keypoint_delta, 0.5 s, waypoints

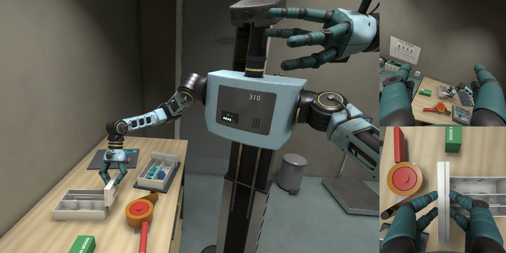R -293 549 728, -1 90 -43, -100 -3 -4, 14, tips 18 -14 130, 19 17 130, -19 17 131, -19 -14 131. L 158 -12 398, -99 7 8, 5 -38 92, 112, tips 19 66 131, 19 -66 131, -19 -66 131, -19 66 131. Base. Camera 679, 1 37 93, 100 -4 0

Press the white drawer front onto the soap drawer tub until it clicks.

R494510500486500499514500501t500525487i500460471m500458470r500540470 L500500500 B500500500
